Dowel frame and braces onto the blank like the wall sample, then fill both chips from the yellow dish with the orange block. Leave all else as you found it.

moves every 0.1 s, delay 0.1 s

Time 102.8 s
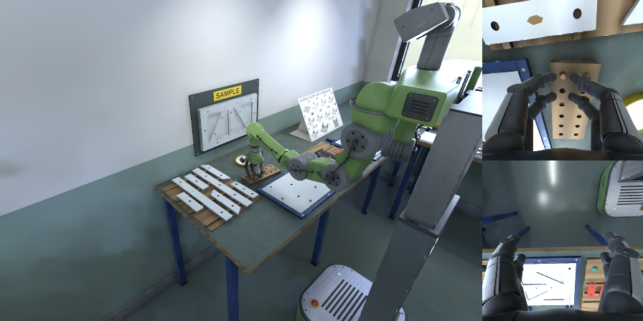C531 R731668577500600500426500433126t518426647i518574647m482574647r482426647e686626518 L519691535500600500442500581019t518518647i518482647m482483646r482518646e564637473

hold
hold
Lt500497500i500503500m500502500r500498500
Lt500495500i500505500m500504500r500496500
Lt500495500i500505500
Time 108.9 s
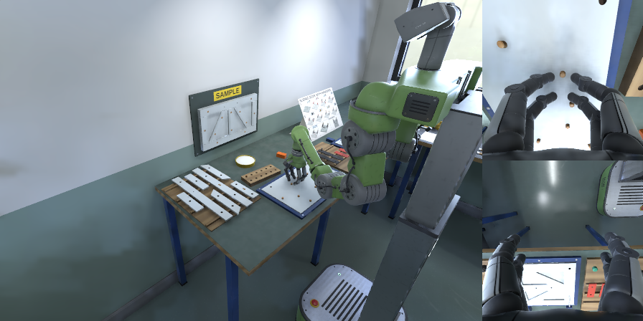C531 R731668577500600500426500433126t518426647i518574647m482574647r482426647e686627518 L570688528500600500442500581019t518517646i518482646m482485646r482515646e588645457

L458484510i500499501m500496501r500504501
L452493512
L448497512
L448498512
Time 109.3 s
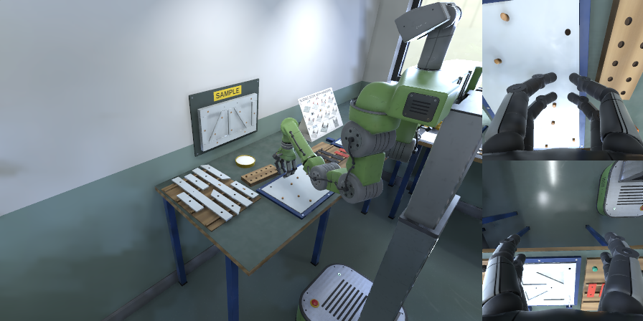C531 R731668577500600500426500433126t518426647i518574647m482574647r482426647e686627518 L553683533501600499442501581018t518517646i518483646m482483647r482517647e579640466

L448499512
L448499512
L448501512
L449503512
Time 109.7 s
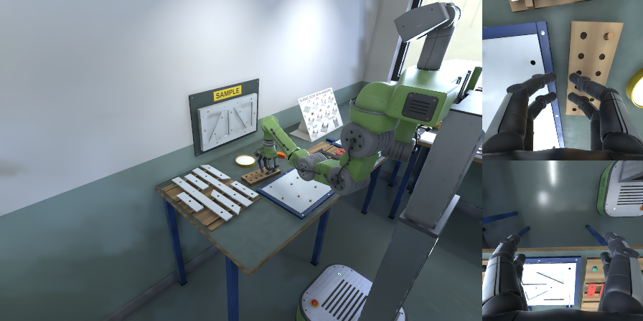C531 R731668577500600500426500433126t518426647i518574647m482574647r482426647e686627518 L531682538501600499442501581019t518517646i518482647m482483647r482517647e567634475

L456507510
L466508507
L480507504
L492503501
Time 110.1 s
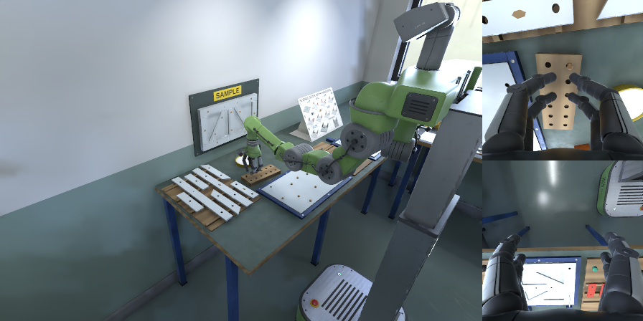C531 R731668577500600500426500433126t518426647i518574647m482574647r482426647e686627518 L514685543501600499442502581019t518517646i518482647m482483647r482517647e558629481

hold
hold
hold
hold
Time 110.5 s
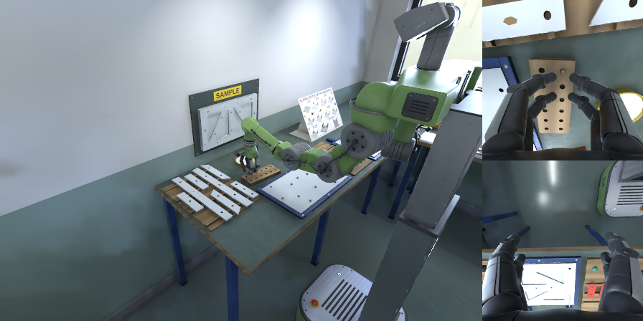C531 R732668577500600500426500433126t518426647i518574647m482574647r482426647e686626518 L514686543500600500442500581019t518517646i518482647m482483647r482517647e558630481

hold
L500500500
hold
hold
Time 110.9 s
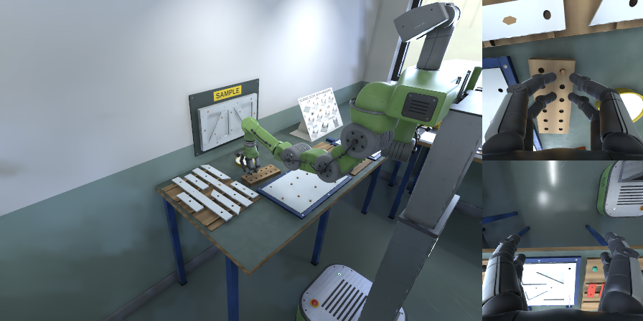C531 R731668577500600500426500433126t518426647i518574647m482574647r482426647e686626518 L513686543500600500441500581019t518517646i518482647m482483647r482517647e558630481

hold
L500504498
L499509497
L499511497
L499510498
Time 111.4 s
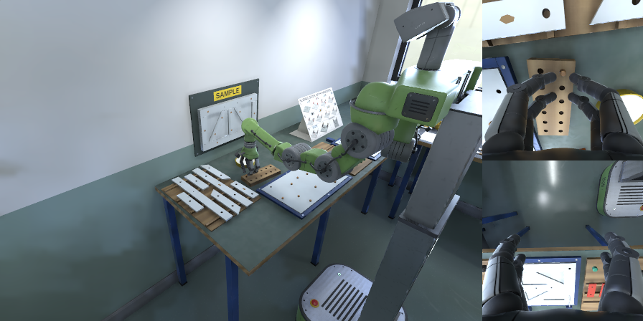C531 R731668577500600500426500433126t518426647i518574647m482574647r482426647e686626518 L513689543500600500441500581019t518517646i518482647m482483647r482517647e558631481

L499506499
hold
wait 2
Lt500496500i500505500m500505500r500495500
hold
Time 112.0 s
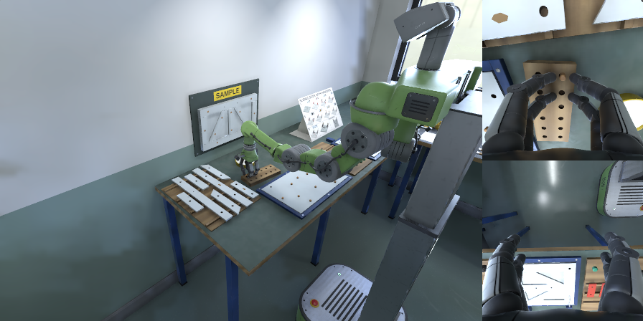C531 R731668577500600500426500433126t518426647i518574647m482574647r482426647e686626518 L513691543500600500441500581018t518517646i518483647m482483647r482517647e558631481

Lt500496500i500505500m500505500r500495500
Lt500496500i500505500m500505500r500495500
Lt500496500i500505500m500505500r500495500
Lt500498500i500501500m500505500r500495500
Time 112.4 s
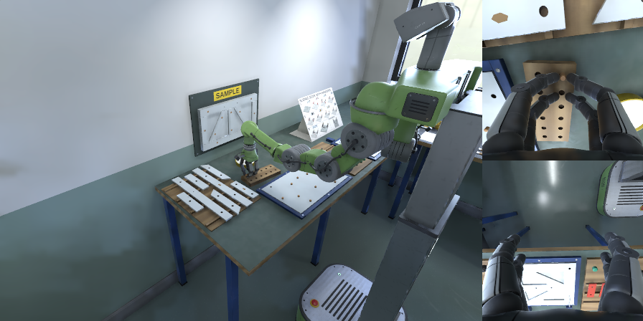C531 R731668577500600500426500433126t518426647i518574647m482574647r482426647e686626518 L513691543500600500442500581008t518512647i518488647m482489647r482511647e558631481

Lt500501500m500505500r500495500
Lt500498499i500504498m500502499r500498499
Lt500494498i500509497m500506497r500494497
hold
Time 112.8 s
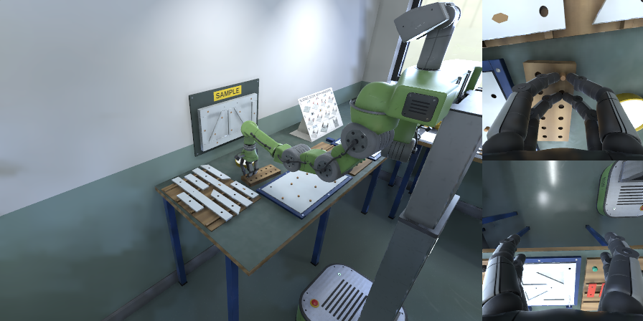C531 R731668577500600500426500433126t518426647i518574647m482574647r482426647e686627518 L513691543500600500442500581007t518512647i518489647m482493647r482507647e558631481

L501493498
L502483498
L510477492
L525479482
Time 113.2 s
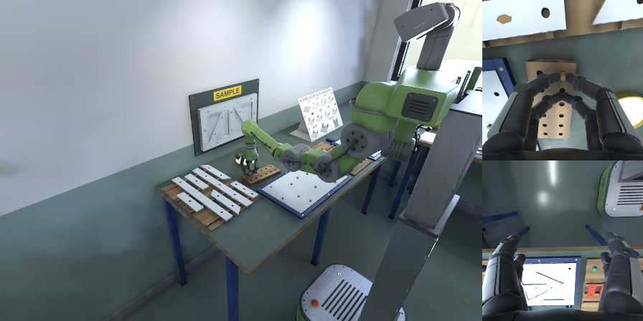C531 R731668577500600500426500433126t518426647i518574647m482574647r482426647e686626518 L514687543500600500442500581006t518511647i518489647m482494646r482506646e560631479

L539487473
L547493469
L548501468
L547507469
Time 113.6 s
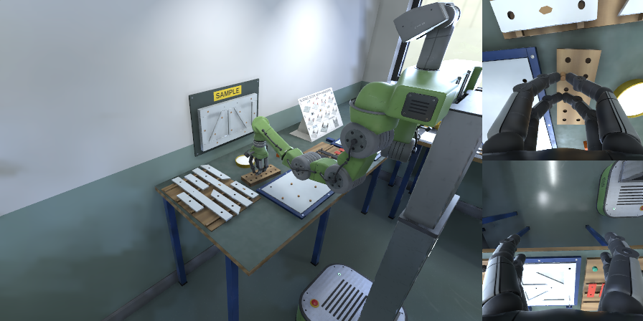C531 R731668577500600500426500433126t518426647i518574647m482574647r482426647e686626518 L529682532499600501442499581006t518511647i518489647m482494646r482506646e572639467

Re500501500 L538514474e526511471
L525520482
L513519490
L505511495
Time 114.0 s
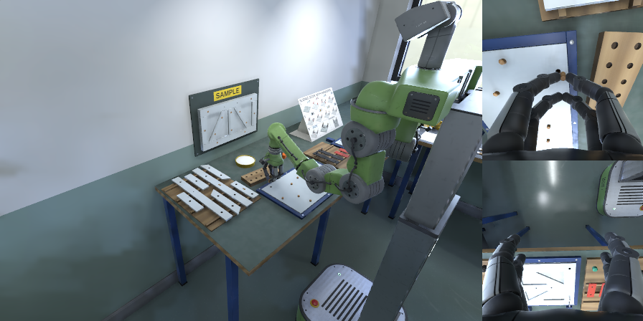C531 R732668577500600500426500433126t518426647i518574647m482574647r482426647e686627519 L543688523499600500442499581006t518511647i518489647m482494646r482506646e580644457

hold
hold
hold
hold
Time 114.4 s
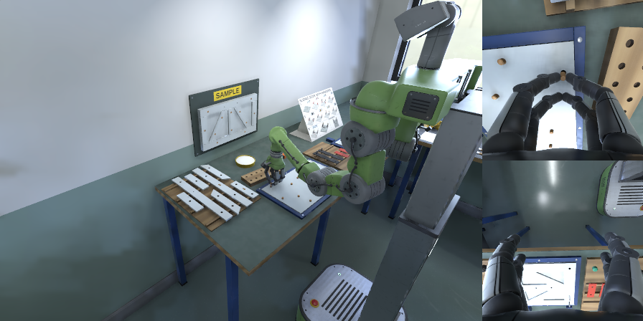C531 R731668577500600500426500433126t518426647i518574647m482574647r482426647e686627519 L544689523500600500442500581006t518511647i518489647m482494646r482506646e580644457

hold
L500501500
L499503500
L499504500
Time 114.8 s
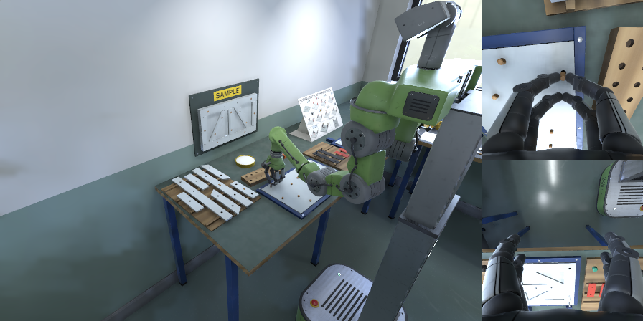C531 R731668577500600500426500433126t518426647i518574647m482574647r482426647e686627519 L544690523500600500441500581006t518511647i518489647m482494646r482506646e580644457

L500505499
L500505498
L500505498
L500504499
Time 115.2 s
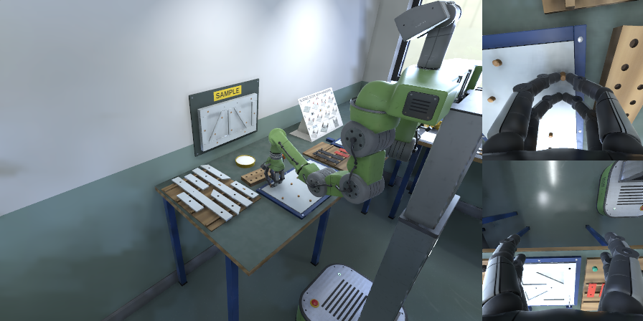C531 R731668577500600500426500433126t518426647i518574647m482574647r482426647e686627519 L543692523500600500442500581006t518511647i518489647m482494646r482506646e580645457

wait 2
Lt500496498i500505498m500503498r500497498
Lt500499499i500502499m500501499r500499499
Lt500501500i500499500m500499500r500501500
Lt500501500m500499500r500501500
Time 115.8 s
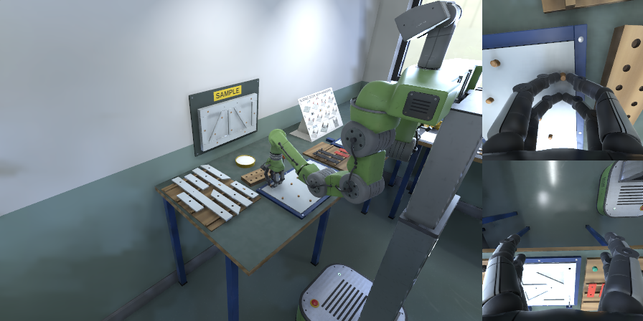C531 R731668577500600500426500433126t518426647i518574647m482574647r482426647e686627519 L543693523500600500441500581007t518512647i518489647m482493646r482507646e580645457

Lt500502500i500498500m500498500r500502500
Lt500503500i500497500m500497500r500503500
Lt500506500i500493500m500492500r500508500
Lt500512500i500487500m500487501r500513501
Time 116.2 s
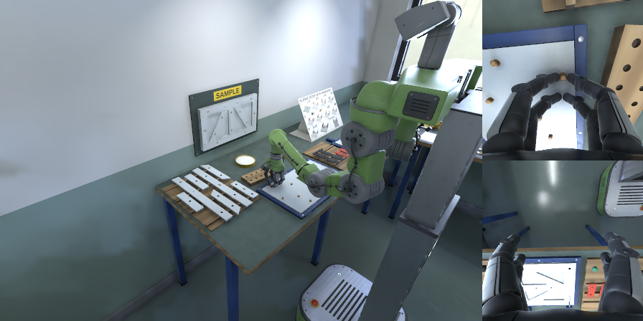C531 R731668577500600500426500433126t518426647i518574647m482574647r482426647e686627519 L544693523500600500442500581011t518514646i518487646m482490646r482509646e580645457

Lt500519500i500480500m500483501r500517501
Lt500521499i500477499m500483501r500517501
Lt500508500i500480499m500485500r500515500
Lt500500501i500494500m500488500r500512500
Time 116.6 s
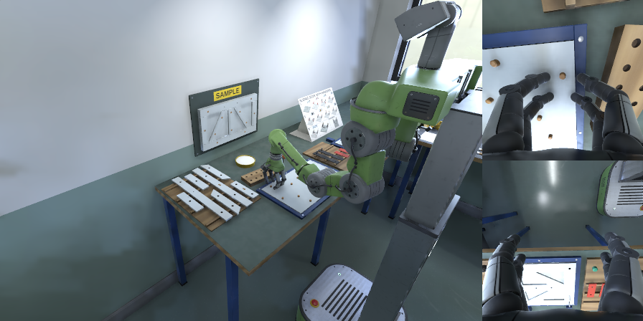C531 R731668577500600500426500433126t518426647i518574647m482574647r482426647e686627519 L544693523500600500442500581054t518536646i518466646m482473647r482527647e580645457

L500498498t500496501i500504501m500491500r500504500
L500490498500498500500t500498500i500507501
L499480499500495500500m500499500r500498500
L494476499500489500500m500503500
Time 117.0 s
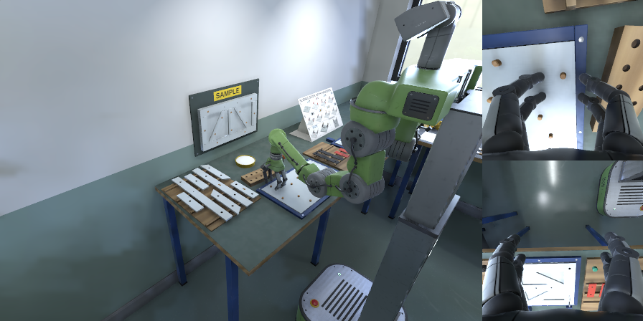C531 R731668577500600500426500433126t518426647i518574647m482574647r482426647e686627519 L544690523500600500440500580051t518533647i518466647m482463646r482534647e580644457

L488479499500484500500m500504500
L480486498500482500500
L475492498500481500500m500502500
L473497498500481500500
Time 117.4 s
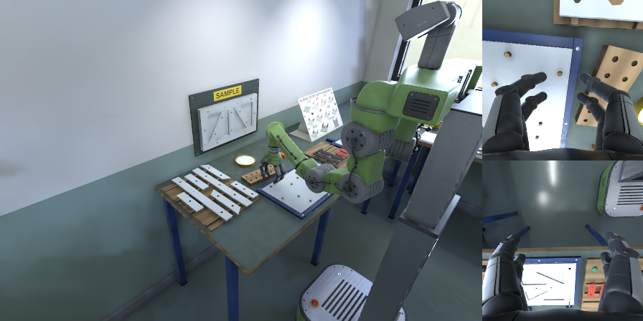C531 R731668577500600500426500433126t518426647i518574647m482574647r482426647e686627519 L537683523500600500424500565049t518533647i518467647m482466647r482533647e576641460

L473499498500481500500
L474499498500481500500
L474499498500481500500
L473499498501481501500
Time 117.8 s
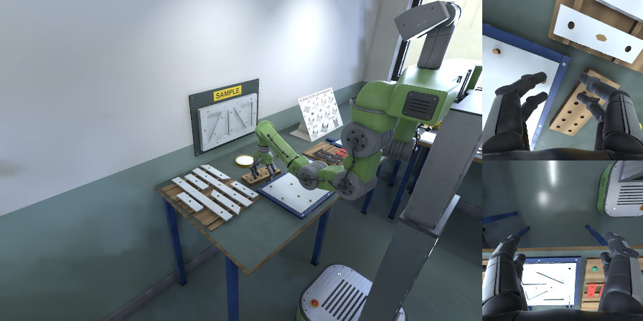C531 R731668577500600500426500433126t518426647i518574647m482574647r482426647e686627519 L526683523501600499409501541049t518533647i518467647m482467647r482533647e570640464

L473499498501481501500
L473498498500481501500
L473498498500481500500
L473499498500482500500
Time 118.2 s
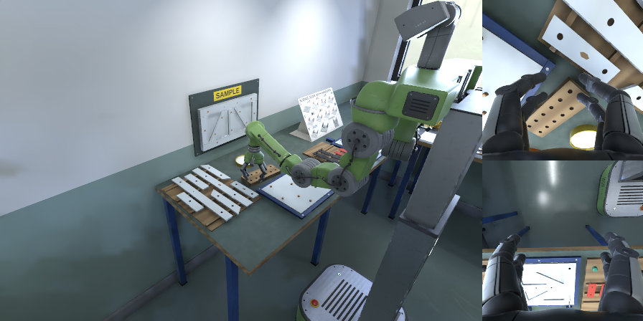C531 R731668577500600500426500433126t518426647i518574647m482574647r482426647e686627519 L515682523500600499401500515049t518533647i518467647m482467647r482533647e563638467

L473499498501482501500
L474499498501481501500
L474499498500481501500
L474499498500481500500
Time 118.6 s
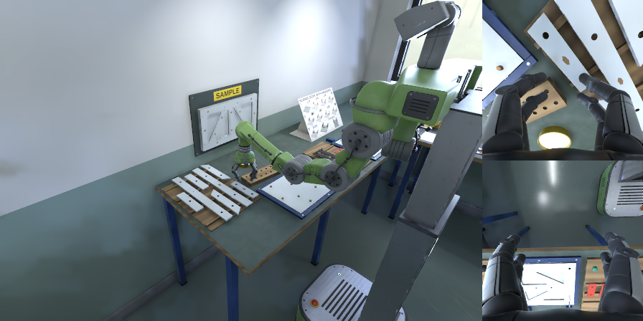C531 R731668577500600500426500433126t518426647i518574647m482574647r482426647e686627519 L504682522500600500401500488049t518533647i518467647m482467647r482533647e556636469

L473499498500481501500
L473500498501481501500
L474500498501481501500
L474501498501481500500
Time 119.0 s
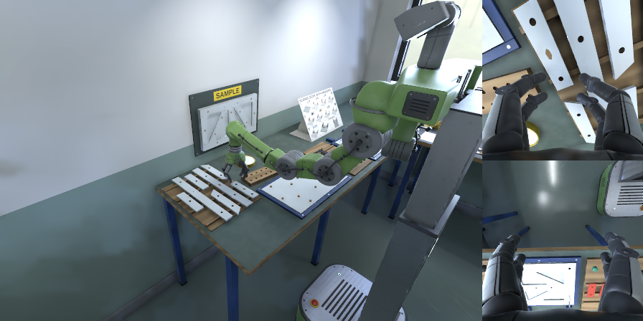C531 R731668577500600500426500433126t518426647i518574647m482574647r482426647e686627519 L493682522500600500408500461049t518533647i518467647m482467647r482533647e548632472

L474502498500481500500
L473504498500481501500
L474506498501482501500
L477509498501487501500
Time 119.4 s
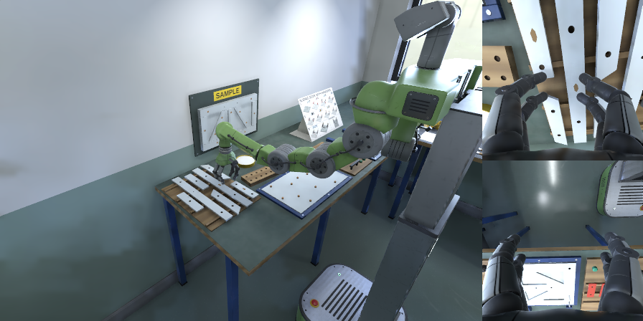C531 R731668577500600500426500433126t518426647i518574647m482574647r482426647e686627519 L482684522501600499422500438049t518533647i518467647m482467647r482533647e540625474

L480511498500492501500
L488508499
hold
hold
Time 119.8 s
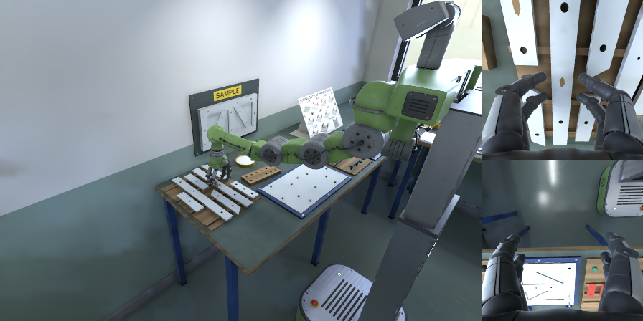C531 R731668577500600500426500433126t518426647i518574647m482574647r482426647e686627518 L475688522501600499429500430049t518533647i518467647m482467647r482533647e536620475

hold
hold
hold
hold
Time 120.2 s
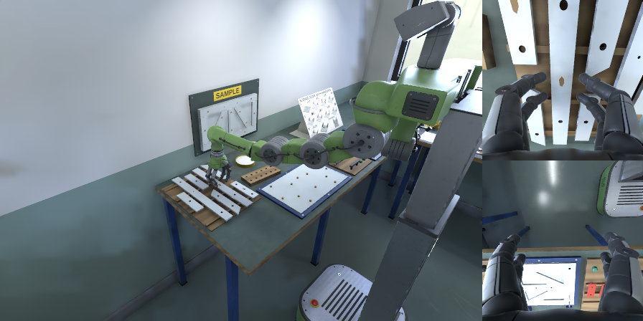C531 R731668577500600500426500433126t518426647i518574647m482574647r482426647e686627518 L475688522500600499428500430049t518533647i518467647m482467647r482533647e536620475

L501499498
hold
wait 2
L502505499
L503510499
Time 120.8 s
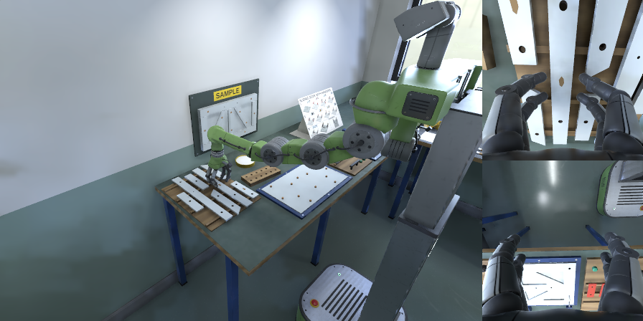C531 R731668577500600500426500433126t518426647i518574647m482574647r482426647e686627519 L475688522500600500428500430049t518533647i518467647m482467647r482533647e536621475

L503513499
L502512499501500500500
L501508499
hold
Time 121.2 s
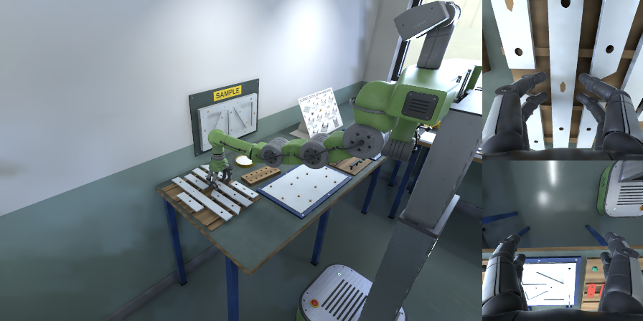C531 R731668577500600500426500433126t518426647i518574647m482574647r482426647e686627519 L476693522500600500428500430049t518533647i518467647m482467647r482533647e536622475

hold
hold
Lt500495500i500505500m500505500r500495500
hold
Lt500495500i500505500m500505500r500495500
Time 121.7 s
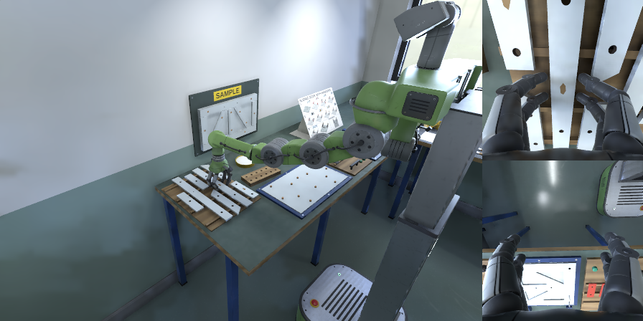C531 R731668577500600500426500433126t518426647i518574647m482574647r482426647e686627519 L476693522500600500428500430042t518529647i518470647m482470647r482530647e536622475

Lt500495500i500505500m500505500r500495500
Lt500495500i500505500m500505500r500495500
Lt500499500i500502500m500501500r500499500
Lt500493498i500510497m500510497r500490497
Lt500486495i500520493m500520493r500480493
Lt500480493i500528490m500527490r500473490
Li500527490
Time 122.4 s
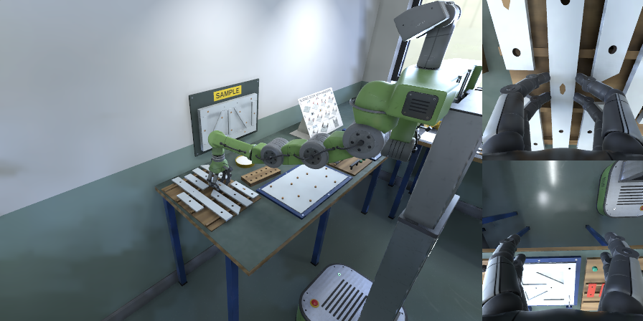C531 R731668577500600500426500433126t518426647i518574647m482574647r482426647e686627519 L476694522500600500428500430034t518525646i518475646m482475646r482525646e536622475

L501493498
L501482498
L508475498500504500500
L523474497500510500500
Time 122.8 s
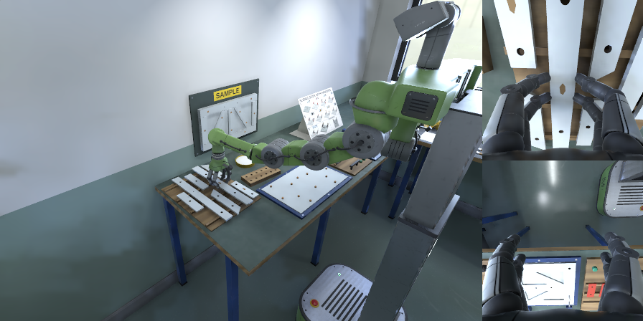C531 R731668577500600500426500433126t518426647i518574647m482574647r482426647e686627518 L476688522500600500427500432034t518525646i518475646m482475646r482525646e538624474

L539481496500515500500
L549490495500518499500
L552497495499519499500
L553500495499519499500
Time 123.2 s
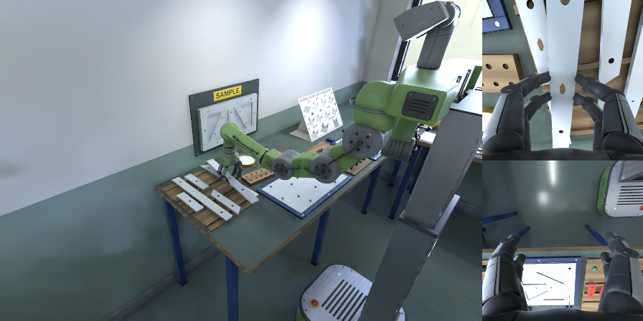C531 R731668577500600500426500433126t518426647i518574647m482574647r482426647e686627518 L494683520499600501413500450034t518525646i518475646m482475646r482525646e551636469

L553500495499519499500
L553500494499520499500
L553500495499520499500
L553500495499520499500
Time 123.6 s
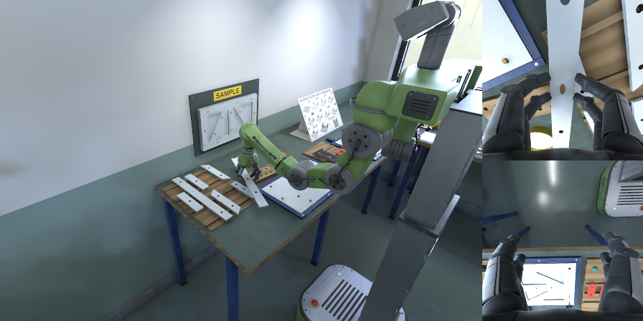C531 R731668577500600500426500433126t518426647i518574647m482574647r482426647e686627519 L516682518499600501403499476034t518525646i518475646m482475646r482525646e566643463

L553500495499520499500
L553500495499519499500
L553500495499519499500
L553500494499519499500
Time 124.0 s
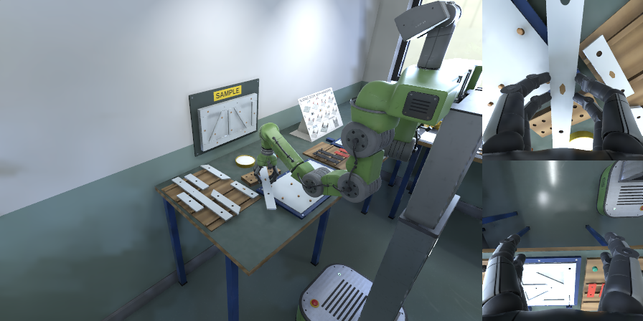C531 R731668577500600500426500433126t518426647i518574647m482574647r482426647e686627519 L537682516499600500400499503034t518525646i518475646m482475646r482525646e578645455

L552500494499520499500
L552500495500520498500
L552500495500520499500
L553500494500519499500
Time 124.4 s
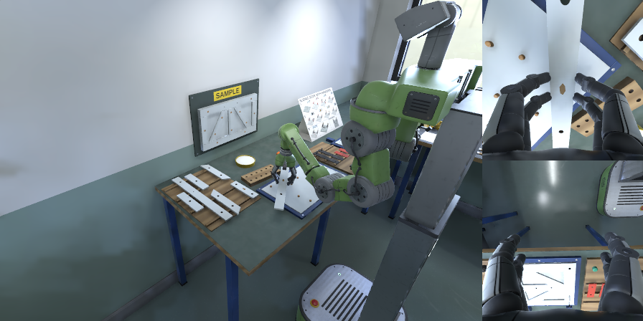C531 R731668577500600500426500433126t518426647i518574647m482574647r482426647e686627519 L559682514499600501405499530034t518525646i518475646m482475646r482525646e588646447

L553500494499519499500
L552500494499519499500
L552501495500520499500
L552502495500520499500
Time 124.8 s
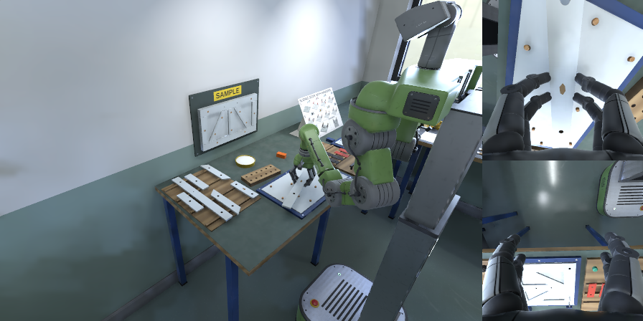C531 R731668577500600500426500433126t518426647i518574647m482574647r482426647e686627519 L580682512499600500416499555034t518525646i518475646m482475646r482525646e594646440

L552505494500519499500
L550509494500517499500
L541515495499513499500
L527519497
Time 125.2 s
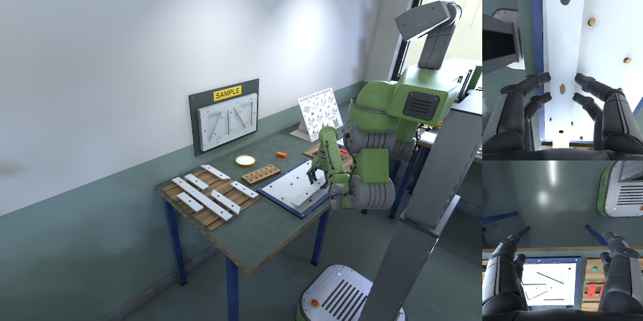C531 R731668577500600500426500433126t518426647i518574647m482574647r482426647e686627519 L600686510499600500431499573034t518525646i518475646m482475646r482525646e596648437

L514517498500502499500
L505509498
hold
hold
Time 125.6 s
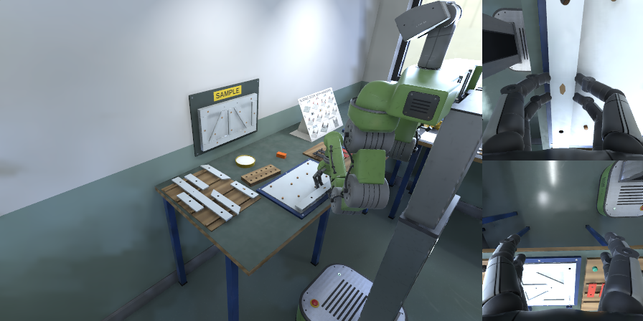C531 R731668577500600500426500433126t518426647i518574647m482574647r482426647e686627519 L603690509500600500433500574034t518525646i518475646m482475646r482525646e596651437

hold
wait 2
L499500500
hold
hold
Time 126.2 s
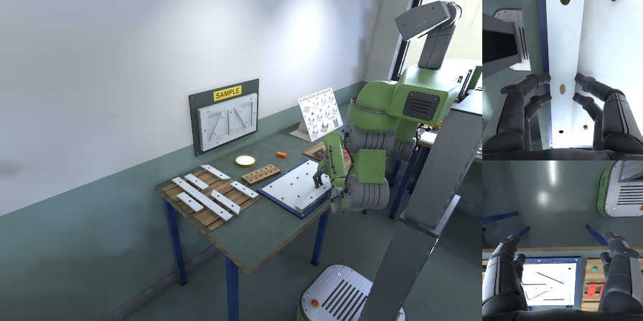C531 R731668577500600500426500433126t518426647i518574647m482574647r482426647e686627519 L603690510500600500433500574034t518525646i518475646m482475646r482525646e596651437

hold
L500500499
L499502500
L499503501
L499503501e500499501
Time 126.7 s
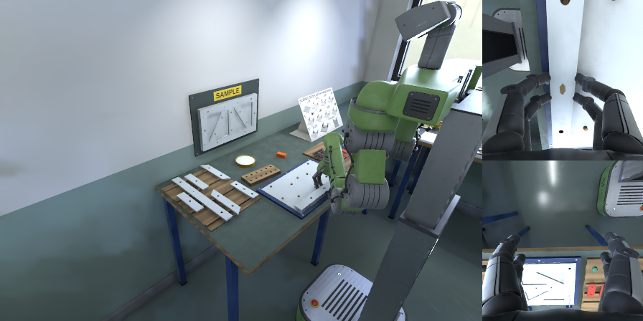C531 R731668577500600500426500433126t518426647i518574647m482574647r482426647e686627519 L603691510500600500433500574034t518525646i518475646m482475646r482525646e596652437

L500503500e500498500
L500504499e500500499
L500504498e500502500
Le500501500
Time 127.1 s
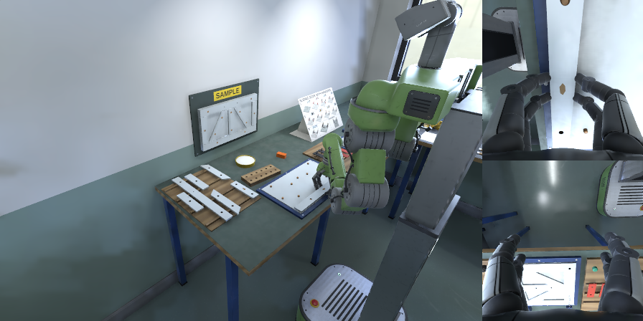C531 R731668577500600500426500433126t518426647i518574647m482574647r482426647e686627518 L603693510500600500433500574034t518525646i518475646m482475646r482525646e596652437

hold
hold
L500500499
L500499499
L500498498
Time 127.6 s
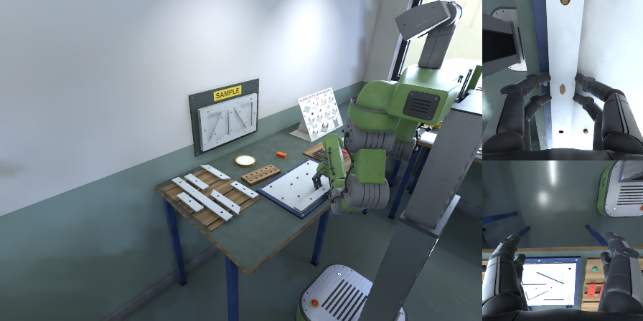C531 R731668577500600500426500433126t518426647i518574647m482574647r482426647e686627519 L603693510500600500433500574034t518525646i518475646m482475646r482525646e596652437

L499498498
L499498498
hold
L499500499
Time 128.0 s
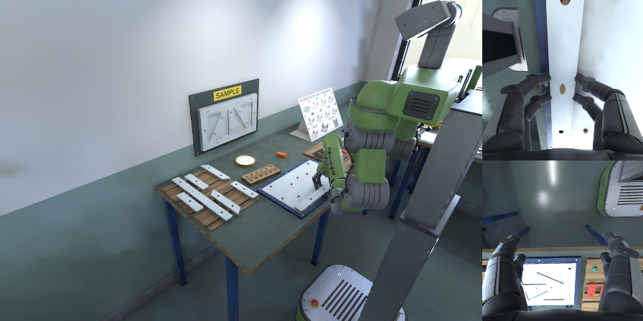C531 R731668577500600500426500433126t518426647i518574647m482574647r482426647e686627519 L603692510500600500433500574034t518525646i518475646m482475646r482525646e596652436

L499502499
L500502499
hold
hold
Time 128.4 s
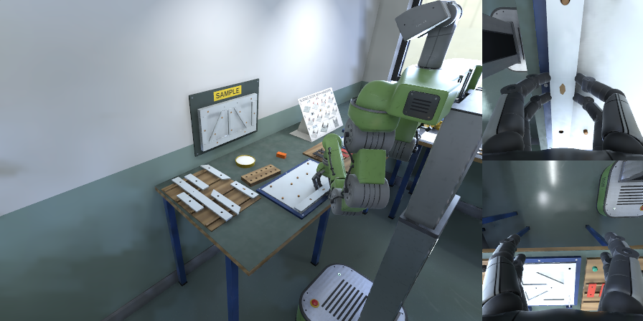C531 R731668577500600500426500433126t518426647i518574647m482574647r482426647e686627519 L603693510500600500433500574034t518525646i518475646m482475646r482525646e596652436

Lt500490497i500514496m500513496r500487496
Lt499500500i500501500m500501500r500499500
Lt500501500i500499500m500499500r500501500
Lt500502500i500499500m500499500r500502500
